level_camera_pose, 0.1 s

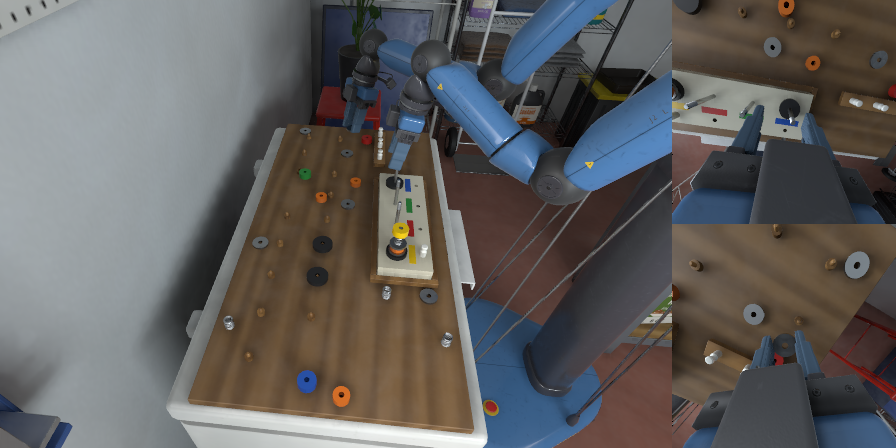R 60 577 1031, -21 97 -13, -54 0 84, 32. L 150 508 769, -17 98 2, 10 0 100, 55. Base. Camera 654, 2 69 73, 100 -2 0
R515644508479597487446500584032 L537627442483598502510500600055 B500500500

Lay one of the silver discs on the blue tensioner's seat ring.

R520639496480597488451500587028 L531622432482598502509500600058
